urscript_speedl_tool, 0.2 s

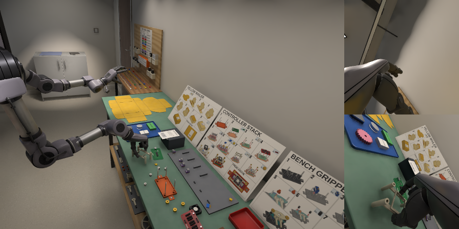R -114 681 890, 29 94 -18, 66 -6 75, 30, tips 16 15 124, 23 75 125, 5 45 62, -12 43 55, -28 40 50. L -342 439 1495, 62 23 75, -35 94 0, 96, tips 15 12 123, 26 -105 124, 5 -106 125, -16 -106 122, -40 -102 103. Base. Camera 727, 3 44 90, 100 -7 0

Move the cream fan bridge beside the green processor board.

speedl(in_tool([0.002, 0.001, 0.017, 0.04, -0.03, -0.01]), a=5) # right
rq_move(217) # right
set_thumb([0.000, 0.000, 0.000]) # right
set_index([0.000, 0.000, 0.000]) # right
set_middle([0.000, 0.000, 0.000]) # right
set_ring([0.000, 0.000, 0.000]) # right
set_little([0.000, 0.000, 0.000]) # right
speedl(in_tool([0.000, 0.000, 0.000, 0.00, 0.00, 0.00]), a=5) # left
rq_move(0) # left
set_thumb([0.000, 0.000, 0.000]) # left
set_index([0.000, 0.000, 0.000]) # left
set_middle([0.000, 0.000, 0.000]) # left
set_ring([0.000, 0.000, 0.000]) # left
set_little([0.000, 0.000, 0.000]) # left
set_base([0.000, 0.000, 0.00])
